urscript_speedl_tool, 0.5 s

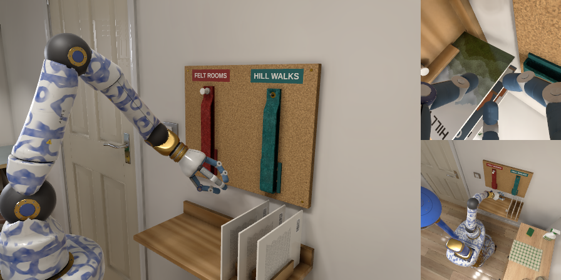R 34 335 908, 78 63 -1, 61 -76 -24, 30, tips 0 -24 147, 20 11 146, -20 11 147. Base. Camera 554, 0 21 98, 100 0 0

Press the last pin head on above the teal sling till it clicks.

speedl(in_tool([-0.081, -0.062, 0.099, 0.41, -0.47, 0.36]), a=5)
rq_move(200)
set_thumb([0.000, 0.000, 0.000])
set_index([0.000, 0.000, 0.000])
set_middle([0.000, 0.000, 0.000])
set_base([0.000, 0.000, 0.000])
